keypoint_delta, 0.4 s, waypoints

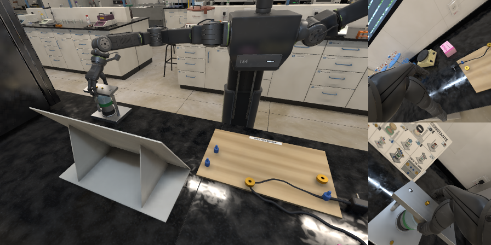R -399 378 770, -1 100 1, -37 0 -93, 56, tips 13 7 104, 19 75 106, 6 76 105, -8 36 47, -19 35 43. L 578 185 492, 0 100 0, 10 0 99, 81, tips 13 10 103, 18 -89 104, 3 -90 105, -11 -90 102, -24 -88 86. Base. Camera 1424, -3 60 80, 100 5 0

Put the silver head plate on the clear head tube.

R501499500499501495502501503t500499501i501501500m500502500r500499501l500500501 L500500500 B500500500
